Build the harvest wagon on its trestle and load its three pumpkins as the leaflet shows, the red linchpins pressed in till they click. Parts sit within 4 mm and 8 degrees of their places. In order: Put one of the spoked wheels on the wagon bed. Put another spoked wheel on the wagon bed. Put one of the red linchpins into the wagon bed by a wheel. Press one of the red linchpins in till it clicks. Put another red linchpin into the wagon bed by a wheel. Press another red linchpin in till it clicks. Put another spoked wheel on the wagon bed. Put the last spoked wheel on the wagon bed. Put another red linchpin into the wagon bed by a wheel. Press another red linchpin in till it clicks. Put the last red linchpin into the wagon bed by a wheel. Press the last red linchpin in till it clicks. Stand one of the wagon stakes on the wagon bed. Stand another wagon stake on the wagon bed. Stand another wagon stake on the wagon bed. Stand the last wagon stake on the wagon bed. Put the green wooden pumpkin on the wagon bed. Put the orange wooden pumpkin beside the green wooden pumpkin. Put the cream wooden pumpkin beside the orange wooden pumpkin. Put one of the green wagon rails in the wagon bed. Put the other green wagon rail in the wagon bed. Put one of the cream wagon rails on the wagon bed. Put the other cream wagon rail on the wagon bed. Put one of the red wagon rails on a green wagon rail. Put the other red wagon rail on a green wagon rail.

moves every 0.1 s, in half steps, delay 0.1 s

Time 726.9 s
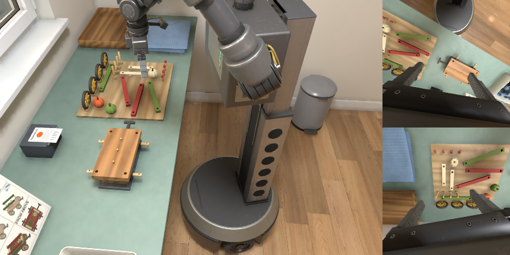C547 R431678588500600500517500402110e481585617 L460664477500600499517499402110e495558432

hold
B499500504
B498500516
B495500532
R500498496 L500500496 B493500548
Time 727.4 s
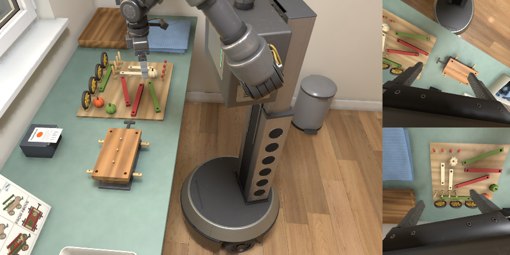C547 R429678585500600500520500402110e480585616 L461664475500600499520499402110e497558431

R500498494 L502500494 B491500560
R500498494 B490499569
B489499573
R500498498 B489499573
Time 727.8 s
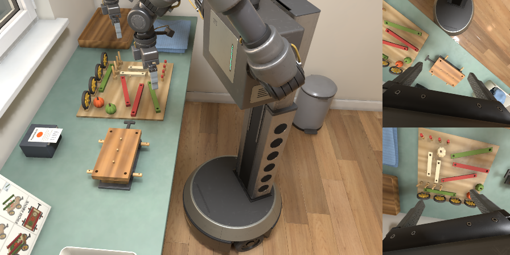C547 R418678561500600500537500407110e463585603 L470664458500600500537499407110e510558423

B489499568
B490499562
B492500551
R500500502 B495500538
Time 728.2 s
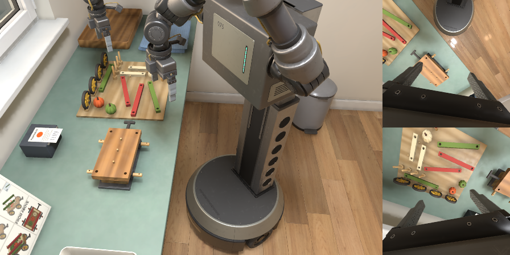C547 R411678534500600500554500416110e447585583 L482664443500600500554500416110e529558416

R500502504 B497500522
hold
R500502506 L498500504
R500500504
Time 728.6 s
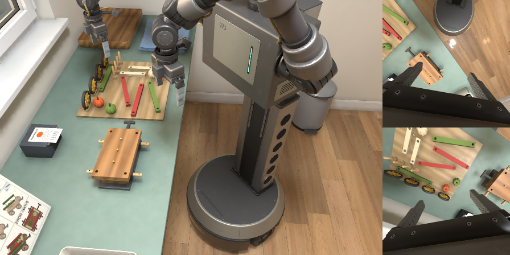C547 R410678526500600500559500419110e442585575 L486664440500600500559500419110e537558414

hold
hold
hold
hold
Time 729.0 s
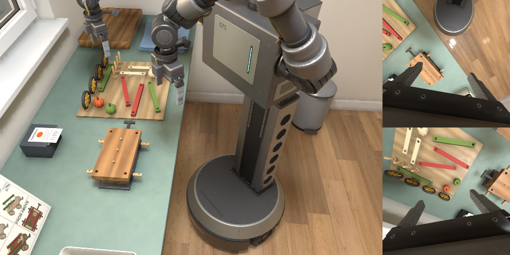C547 R410678527500600500559500419110e442585575 L485664440500600500559500419110e536558415

R500500504
R498498510
R498496514500498502500
R497494520
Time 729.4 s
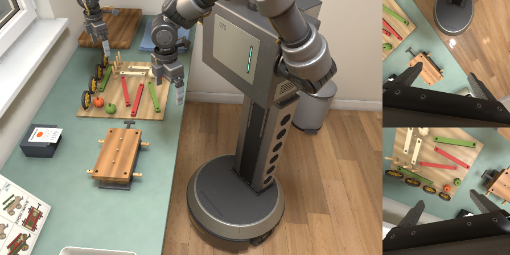C547 R410678528500600500559500419110e443585576 L485664440500600500559499419110e536558415

R497494528500498504500e515496520
R495494534500496504500e519494522
R497494540500496504500e519496526
R497494544500496504500e521500533
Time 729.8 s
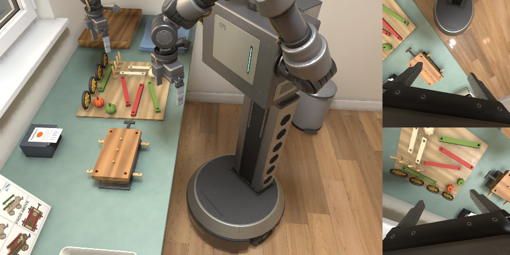C547 R409677534498600500561501421110e445585580 L485664440500600500559500419110e536559415

R499496548500494504500e525502537
R501498552500492502500e527506539
R503500556500492502500e529508543
R507502558500492502500e529512545
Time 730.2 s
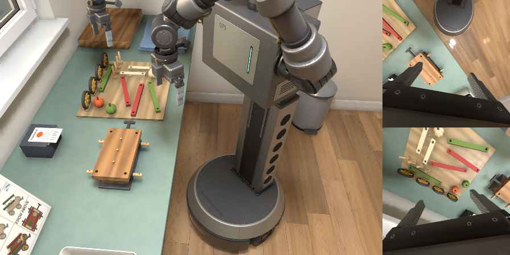C547 R409676544495600499564502423110e450585588 L485664440500600500559500419110e536559415

R511508558498490502500e531516547
R513512556498488502500
R515518554498486502500
R519522550496484500500
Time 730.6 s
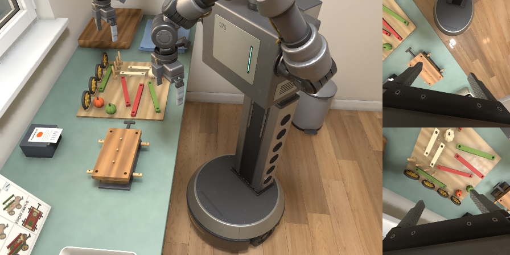C547 R411678556494600497570502429110e457589598 L485664440500600500559500419110e536558415

R523528545496482500500
R525534539496480498500e527540545
R527540531494478498500e523548541
R527542523492476498500e521552539
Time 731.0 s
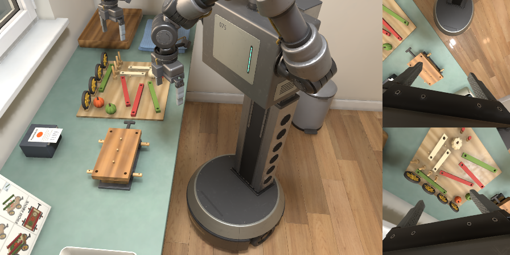C547 R416684565495600492579499439110e463596608 L485664440500600500559500419110e536558415

R530546513492472498500e517552534
R530550505492468498500e509558528
R528552497492466498500e505564526
R528550487492462498500e499564520
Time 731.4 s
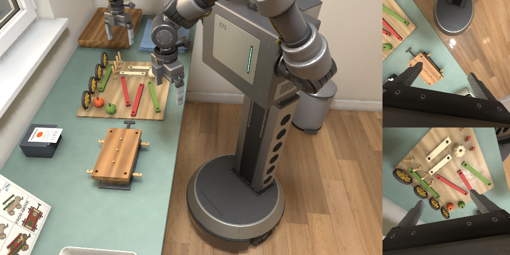C547 R422694567499599486590495457110e467607615 L485664440500600500559500419110e536558415

R527548479492460500500e496562514
R525548471490458500500e492560510
R525546465490456500500e484558500
R521542461492452502500e478556495
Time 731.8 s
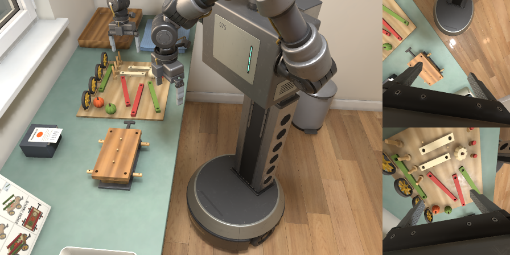C547 R427704563505598479599492485110e466620618 L485664440500600500559500419110e536558415

R519538458492450504500e476552491
R515530456492450506500e474544485
R515526458494450506500e470538483
R513522458496448508500e469530479
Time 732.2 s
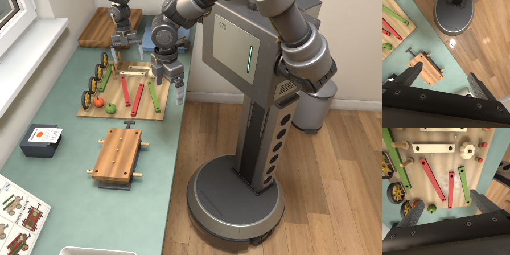C547 R430712554510597477598495521110e462631617 L485664440500600500559499419110e536558415

R509518460496448508500e467520477
R505514466498450508500e467514477
R503508468498450510500e467510475
R501504472500452512500
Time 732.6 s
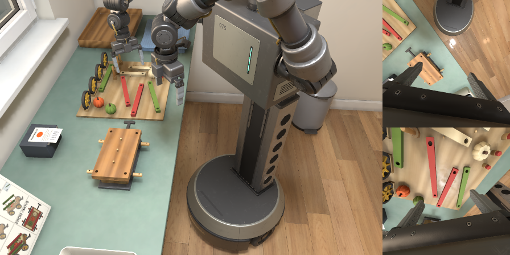C547 R432715546513597479584501555110e455636612 L485664440500600500559499419110e537559415

R499502476502454512500
R496500482504454510500e473502475
R492496488504456510500e475498477
R490494490504460510500e477480477 Le496498500
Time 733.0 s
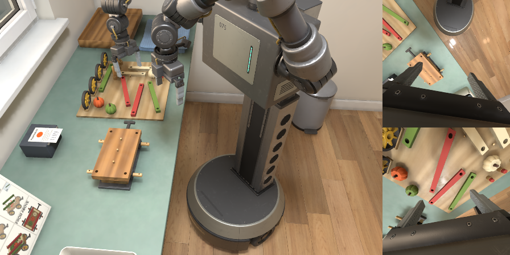C547 R431715542511598484561506579110e449637607 L485664440500600500559499419110e536558415

R490492494506462510500e481476480
R488488498508460512500e481472480
R486486502508458512500e481468480 Le504502500
R488486504508466510500e486474484
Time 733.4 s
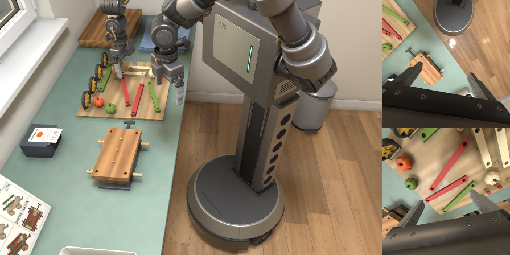C547 R429714541508599490537506593110e445634603 L485664440500600500559499419110e536558415

R490488504508474508500e488480486
R490490506506476508500e492480486
R488490506506478506500
R490490506506482504500
